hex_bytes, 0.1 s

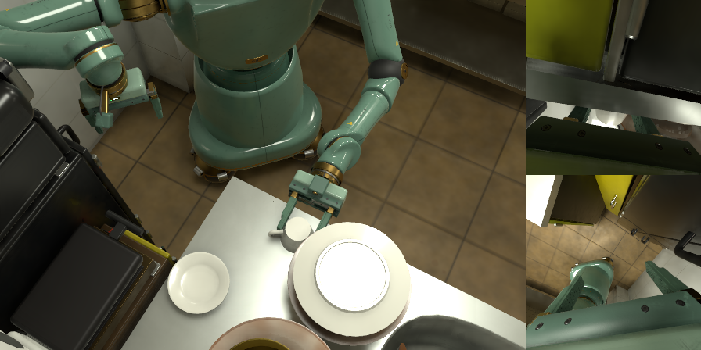R -303 894 555, 0 100 0, -96 0 -27, 110. L 29 1001 349, -45 -4 -89, 89 0 -45, 60. Camera 1026, -4 90 43, 100 4 0

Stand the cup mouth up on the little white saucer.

8008008008008008000007F87EC7F48008008008AF
